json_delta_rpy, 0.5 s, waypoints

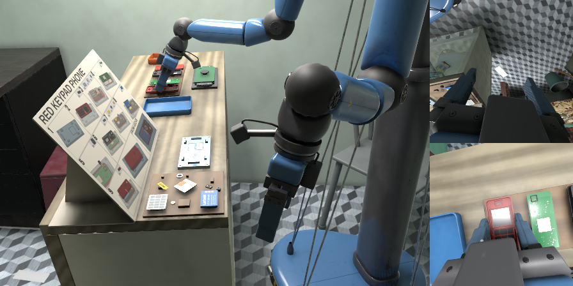R 556 -448 34, 47 -10 -88, -21 -98 0, 51. L 433 462 138, 24 -1 -97, 55 82 13, 94. Base. Camera 608 967 592, -14 -85 -50, -98 20 -6

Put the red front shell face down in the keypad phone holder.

{"right": {"position": {"x": -3.2, "y": 39.3, "z": 33.2}, "rotation": {"roll": 0.0, "pitch": -0.1, "yaw": -5.2}, "grip": 0.52}, "left": {"position": {"x": -0.2, "y": 0.1, "z": 0.3}}, "base": {"forward": 0.0, "left": -0.1, "turn_left": 0.0}}
